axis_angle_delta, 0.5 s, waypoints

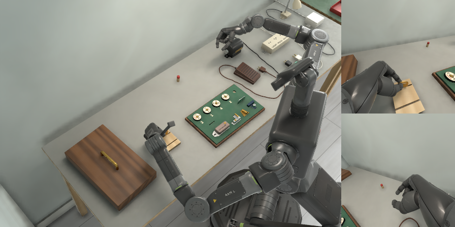R 481 -418 182, 14 69 -71, 98 -20 0, 7, tips 15 31 124, 15 63 125, 6 43 74, -10 40 66, -22 39 60. L 562 124 59, -24 -52 -82, -91 42 0, 0, tips 15 -40 124, 17 -53 125, 7 -44 65, -9 -40 58, -21 -40 52. Base. Camera 191 958 1406, 23 -56 -80, -91 -41 3

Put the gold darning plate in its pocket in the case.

right position: 0.1 0.0 0.0; gripper: 0.7; thumb: 0.0 0.0 0.0; index: 0.0 0.0 0.0; middle: 0.0 0.0 -0.1; ring: 0.0 0.0 0.0; little: 0.0 0.0 0.0
left position: -2.3 -2.1 2.5; rotation: -0.23 0.33 0.92 0.9; thumb: 0.1 -0.8 -0.3; index: 0.1 0.7 -0.2; middle: 0.0 -0.1 -0.3; ring: -0.1 -0.1 -0.1; little: 0.0 0.0 -0.1
base: 0.0 0.0 0.0
